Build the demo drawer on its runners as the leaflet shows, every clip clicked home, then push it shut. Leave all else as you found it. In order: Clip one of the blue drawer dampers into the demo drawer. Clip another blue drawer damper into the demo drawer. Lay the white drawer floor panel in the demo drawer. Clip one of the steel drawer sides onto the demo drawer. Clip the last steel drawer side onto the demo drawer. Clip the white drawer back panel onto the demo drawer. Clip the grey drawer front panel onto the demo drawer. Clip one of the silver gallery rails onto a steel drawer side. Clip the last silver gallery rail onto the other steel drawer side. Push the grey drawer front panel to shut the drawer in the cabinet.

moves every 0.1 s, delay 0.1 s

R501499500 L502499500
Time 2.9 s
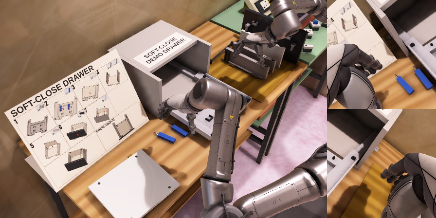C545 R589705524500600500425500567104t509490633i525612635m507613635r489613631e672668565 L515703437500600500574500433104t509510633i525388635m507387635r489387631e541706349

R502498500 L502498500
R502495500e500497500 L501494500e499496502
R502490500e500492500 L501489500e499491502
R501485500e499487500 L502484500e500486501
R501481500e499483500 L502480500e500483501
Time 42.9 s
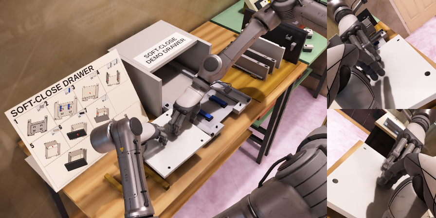C545 R521717446484597484431477432075t511503634i526594635m507593635r489543571e611635511 L495717420516598515432521430074t511497634i525407636m506406635r489406631e500695320

R531497536t506537495 L542498546t506463495e510514540
R531497536499498501500 L542498546502500499500
R530498536t507538495 L542498546
R530498536499498500500 L542497546503499499500
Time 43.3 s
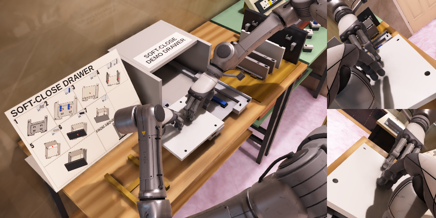C545 R534717463484597484431477431074t511503634i526594635m507593635r489543571e630637516 L508717437515598515432521430074t511497634i525407636m506406635r489406631e503700334

R530498535499497500500t506537495 L542497546
R529497535 L542498545502500498500
R529497535 L542498545502500498500t506464496e518505544
R529498534499498501500t506536496 L541498545e520505543
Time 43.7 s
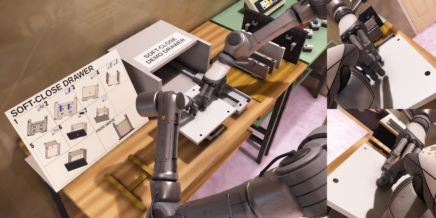C545 R548717480484597484433478430074t511503634i526594635m507593635r489543571e647636518 L522717453515598515433521428074t511496634i525407636m506406635r489406631e507702348

R527498531 L540497543503500499500t506465496
R521502524 L533501535
R513507514 L525506525502500499500
R505511503499498500500 L516511515
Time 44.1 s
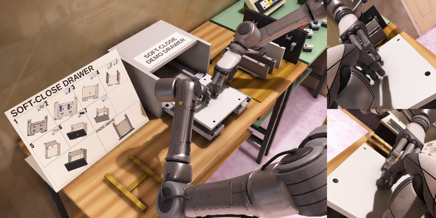C545 R560718496484597484433477429074t511503634i526594635m507593635r489543571e658636517 L535717469515598516434522428074t511497634i525407636m506406635r489406631e513703363

R499511497 L511511508
R496506493t506535496 L508507504t506465496
hold
hold
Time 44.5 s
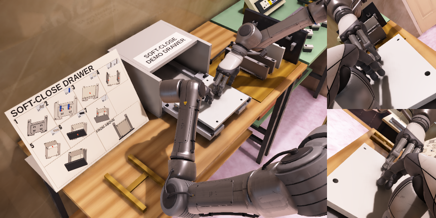C545 R562723499485598484434478429074t511503634i526594635m507593635r489543571e659639517 L537722472515598515435522427074t511497634i525407636m506406635r489406631e516704364

Lt506466497
hold
hold
R495499491 L506498502
R495501490498498501500t506534497 L506499501501500499500
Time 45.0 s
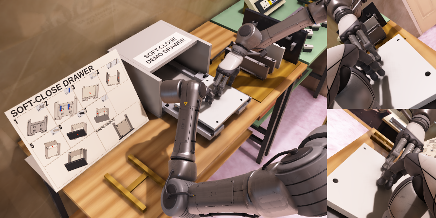C545 R562723499485598484433478429074t511503634i526594635m507593635r489543571e659639517 L538723472515598516435522428075t511498634i525407636m506406635r489406631e516704364

R495502489497498501500 L506501500
R495502490 L506502500501500498500
R495503491t506534497 L506503501
R496503492 L506503502
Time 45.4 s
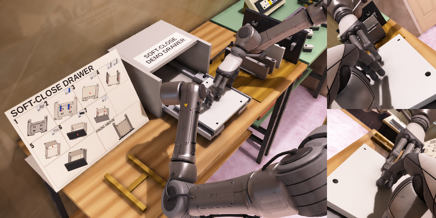C545 R562725498485597482434477428075t511503634i526594635m507593635r489543571e658640517 L538724471515598515436522427075t511497634i525407636m506406635r489406631e516705363

R496503492 L506503503501501499500
R496503492 L506503503
R495502492 L506501503
hold
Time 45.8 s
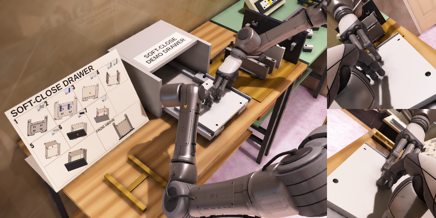C545 R562726498485597483434477428074t511503634i526594635m507593635r489543571e658642517 L538726471515598515435521427075t511497634i525407636m506406635r489406631e517705363

L506498503
hold
hold
R498500495 L503498500
R501500498 L499498496
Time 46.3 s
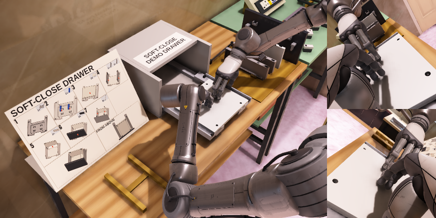C545 R562726498486598483434478428074t511503634i526594635m507593635r489543571e657642517 L538726471515598515435521427075t511497634i525407636m506406635r489406631e517705363

R504500502t506533497 L495498492
R506499503t505530497 L492498490
R507499504t504525497 L494493491
R508497505t503519497 L497484494t503482497
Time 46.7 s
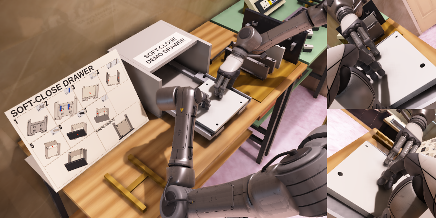C545 R565727501485597482435476428058t513519634i526594635m507593635r489543571e660642517 L534726467516597516435522427055t514478634i525407636m506406635r489406631e515705359

R507492504t502514498 L500473497t502489498
R505485501t502512498i500499500m500499500 L502463498
R501481498t500501500i500496500m500496500 L498456493500499500500t500501501i500503500m500504500r500504500e490488507
R499481498t499492501i500493500m500493500 L491453484498496501500t499506501i500507500m500507500r500507500
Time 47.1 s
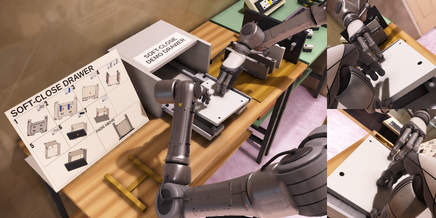C545 R566723503484597481435475428047t515531632i526594635m507594635r489543571e662641517 L534715467516597516435523427047t515470632i525407636m506406635r489406631e512703360

R500482499t498489502i500491500m500491500 L483458471497491501500t498509502i500510500m500510500r500510500
R501482500i500490500m500490500 L477466461496488502500t499506501i500505500m500505500r500505500
R505482507501500499500i500489500m500490500 L474473454495486502500i500505500m500505500r500505500
R511485518502500498500i500489500m500489500 L473474452494486502500t500498500i500502500m500501500e484493469
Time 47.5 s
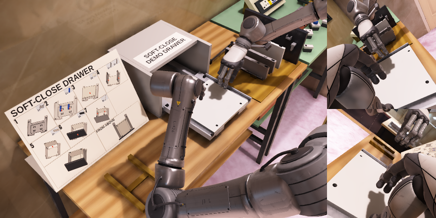C545 R567715504485597482435476428045t514520634i526580635m507581635r489543571e663635517 L525698452511598514447517417046t514479634i525416636m506416635r489415631e504698352

R518490530503500497500t500502500i500499500m500499500 L473475452494485502500t500502500i500502500m500502500e485492469
R523496538504500497500t501517497i499496499m500496498r500501498 L472475453494485503500e484489469
R525499543505500496500t500501500i500498500m500498500r500501500 L472475452494486503500e483485468
R525500544505500496500t500500501i500496500m500496500r500500501 L472475452494486503500e484483468
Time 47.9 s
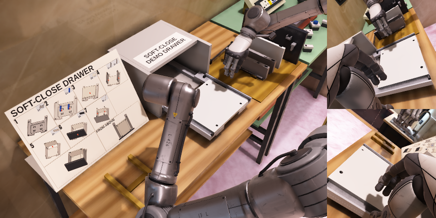C545 R574713517488598486434481427030t515529633i525575635m507576634r489544570e666632517 L515689436506599509463510408046t514480634i525418636m506418635r489418631e500696342

R525499543505500496500t500499501i500497500m500497501 L473476453494486502500e485482469
R526500543505500495500t501505500i500498500 L473477455494486502500e486482470
R526500543505500495500t501512497i500495499m500495499r500500499 L478480462495489502500
R525500544506500496500t502521494i499489498m500490497r500500497 L484485471496492502500e489482477
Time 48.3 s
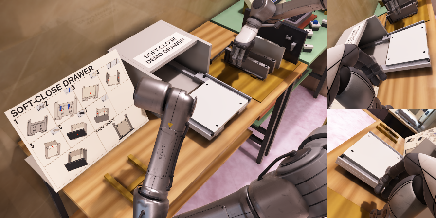C545 R585713535494599492433490426027t515529634i525571635m507572635r489543572e666631517 L504680418501600503481503402046t513480634i525418636m506418635r489418631e494689328

R523500542506500496500t500501500i500501500m500499500r501500500 L490491483498495501500e492486483
R522501539505500496500t498492502m500504501r500500501 L496496492e495491492
R516504528504500497500t498489503m500506502
R509509515
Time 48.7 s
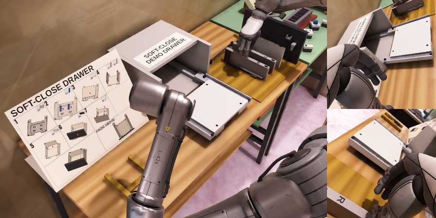C545 R595714553498600498433498426022t516532633i525571635m507570635r489543571e664632517 L501677412500600501487501401046t513480634i525418636m506418635r489418631e491684321

R503508504501500499500
hold
R500499498
R500499498
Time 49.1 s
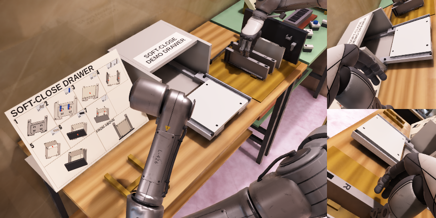C545 R596717555499600499433499426025t515530634i525571635m507571635r489544571e662635517 L501677412500600500487500401046t513480634i525418636m506418635r489418631e491684321

hold
hold
L500500498
R499498497 L499500497
hold
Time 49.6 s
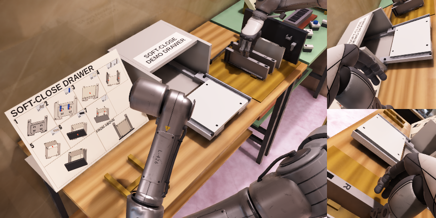C545 R596717555500600500433499426025t515530634i525571635m507571635r489544571e662635517 L501677412500600500487500401046t513480634i525418636m506418635r489418631e491684321

R499498498
hold
hold
R500508498
R500517498t500502500m500498500
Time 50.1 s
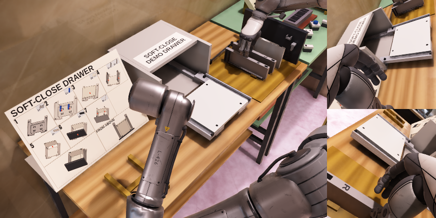C545 R596717555500600500433499426025t515530634i525571635m507571635r489544571e662634517 L500677412500600500487500401046t513480634i525418636m506418635r489418631e491684321

R500522498t501505500i500496500m500495500
R500519498m500495500
R500511498t501504500i500496500m500495500
Rt501503500i500496500m500495500
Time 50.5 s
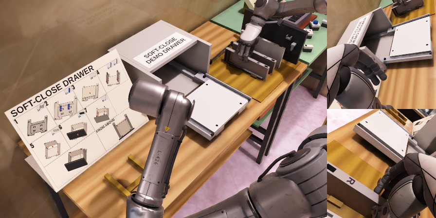C545 R595725555499600499433499426018t516534634i525568635m507567635r489544571e660640517 L500677412500600500487500401046t513480634i525418636m506418635r489418631e491684321

Rt501503500i500496500m500495500
R501499498t500499500i500496500m500500499
Ri500496500m500501499
Rt501506499i500499500m500496499
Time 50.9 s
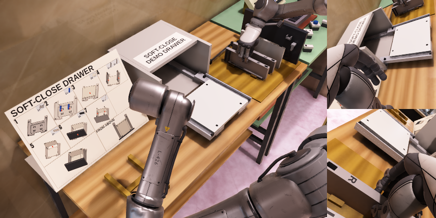C545 R595726555499600500433499426014t516534635i526564635m507564636r489544571e660640517 L500677411500600500487500401046t513480634i525418636m506418635r489418631e491684321

R500499499t502515496i499496499m499491498r500500498
Rt502523493i498492497m499488496r500500497
R500498499t502524491i498490496m499488494r500500497
R500491499t502524491i498490496m499487494r500500497
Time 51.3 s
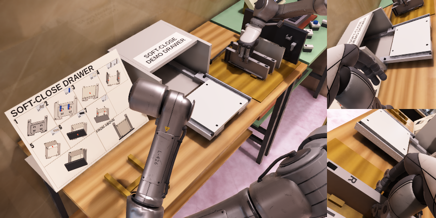C545 R595726555499600500433499426011t516536634i525563635m507563636r489544569e660640517 L500677411500600500487500401046t513480634i525418636m506418635r489418631e491684321

R500483498t502523491r500500497
R499474492t502523491r500500497
R499471484t502523492r500501497e511477500
R496475469t502523492i499489496r500501497e517474498
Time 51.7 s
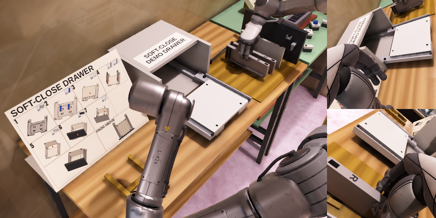C545 R595721554500600500433499426010t516537634i525564635m506563636r489544565e662636517 L500677412500600500487500401046t513480634i525418636m506418635r489418631e491684321

R493483455t502523492r500501497e519477497 Le500500502
R490489447t502523492
R487490446500499500500t502523492r500501498
R480491448t501523492
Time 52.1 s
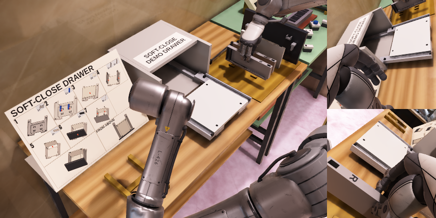C545 R593713539500600500433500426010t516536634i525564635m506563636r489545562e670626516 L500677411500600500487500401046t513480634i525418636m506418635r489418631e491684321

R472491452t501523492r500502499
R463491458t501523492
R458492464499499500500t501523492
R460493472t501523491
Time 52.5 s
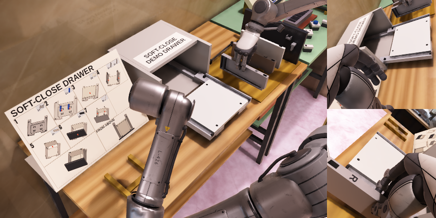C545 R580710518500600501433501425010t516536634i525564635m506563636r489547560e666623516 L500677411500600500487500401046t513480634i525418636m506418635r489418631e491684321

R466495478t501523491
R479501486t501523491
R490505492t501522492
R498505497t501522492
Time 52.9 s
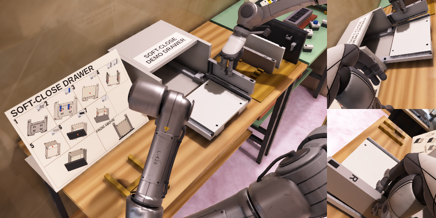C545 R568709510501600500434500425010t516537634i525564635m506563636r489547560e658624518 L500677411500600500487500401046t513480634i525418636m506418635r489418631e491684321

Rt501522492
R501499499t501522492
Rt501522492m500487493
R501499499500500501500t500522492
